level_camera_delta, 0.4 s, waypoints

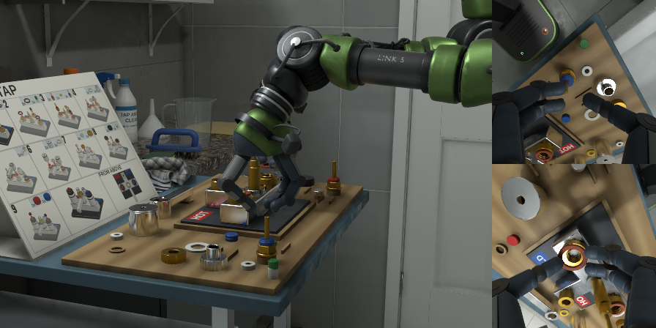R 49 285 1327, 0 100 0, 65 0 -76, 25, tips 0 -22 129, 12 21 131, -12 20 130. L 24 283 1000, -1 100 0, -89 -1 -45, 19, tips 0 19 129, 12 -18 131, -12 -17 131. Base. Camera 379, 0 21 98, 100 0 0

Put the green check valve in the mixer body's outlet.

R494500495499499501485t500505498i500496499m500496499 L511534446499488499501t500500500i500499500m500499501 B500500500
